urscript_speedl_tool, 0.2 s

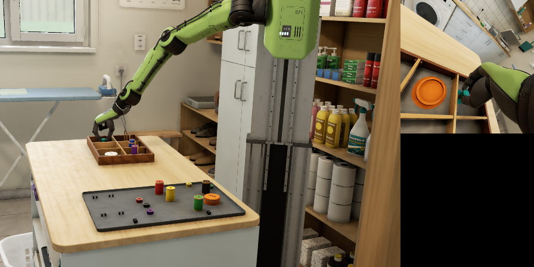R -381 531 1994, -4 99 14, -100 -4 1, 12, tips 14 32 124, 24 59 125, 6 59 125, -10 43 56. Base. Camera 574, 1 24 97, 100 -5 0

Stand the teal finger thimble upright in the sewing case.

speedl(in_tool([0.005, 0.000, 0.035, -0.01, 0.00, -0.06]), a=5)
rq_move(255)
set_thumb([0.000, 0.000, 0.000])
set_index([0.000, 0.000, 0.000])
set_middle([0.000, 0.000, 0.000])
set_ring([0.000, 0.000, 0.000])
set_base([0.000, 0.000, 0.00])
